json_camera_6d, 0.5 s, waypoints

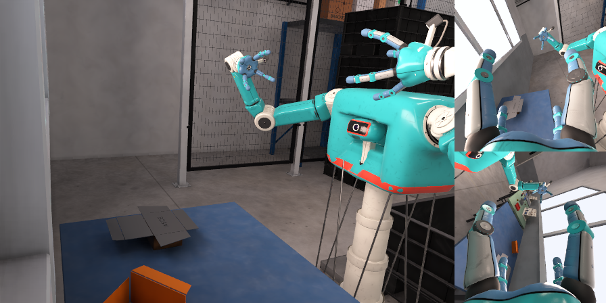R 111 -293 1268, 37 36 -86, -79 -36 -49, 126, tips 0 -73 123, 72 0 123, 0 72 123, -72 0 123. L 316 -186 761, -55 -17 82, 77 -49 41, 126, tips 0 73 123, 73 0 123, 0 -73 123, -73 0 123. Base. Camera 500, 7 -97 -24
{"right": {"position": [0.111, -0.293, 1.268], "rotation": [0.487, -0.860, -0.154, -0.793, -0.361, -0.491], "gripper": 0.126, "thumb": [0.000, -0.073, 0.123], "index": [0.072, 0.000, 0.123], "middle": [0.000, 0.072, 0.123], "ring": [-0.072, 0.000, 0.123]}, "left": {"position": [0.316, -0.186, 0.761], "rotation": [-0.333, -0.854, -0.399, 0.767, -0.492, 0.413], "gripper": 0.126, "thumb": [0.000, 0.073, 0.123], "index": [0.073, 0.000, 0.123], "middle": [0.000, -0.073, 0.123], "ring": [-0.073, 0.000, 0.123]}, "base": [0.000, 0.000, 0.000]}

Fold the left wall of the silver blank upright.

{"right": {"position": [0.110, -0.293, 1.268], "rotation": [0.487, -0.859, -0.154, -0.793, -0.361, -0.491], "gripper": 0.126, "thumb": [0.000, -0.073, 0.123], "index": [0.072, 0.000, 0.123], "middle": [0.000, 0.072, 0.123], "ring": [-0.072, 0.000, 0.123]}, "left": {"position": [0.314, -0.186, 0.761], "rotation": [-0.333, -0.855, -0.399, 0.767, -0.491, 0.414], "gripper": 0.126, "thumb": [0.000, 0.073, 0.123], "index": [0.073, 0.000, 0.123], "middle": [0.000, -0.073, 0.123], "ring": [-0.073, 0.000, 0.123]}, "base": [0.082, 0.000, 0.037]}
